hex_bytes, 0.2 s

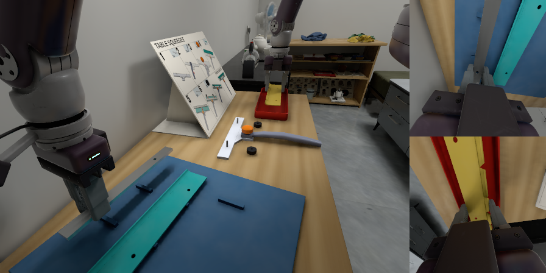R 271 257 844, 0 100 0, -95 0 31, 50. L -185 251 242, -1 100 0, 88 1 -48, 21. Base. Camera 314, -2 48 87, 100 4 0

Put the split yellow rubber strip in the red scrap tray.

7F580B8A08008008008CE81B800859800800800E0E800800800
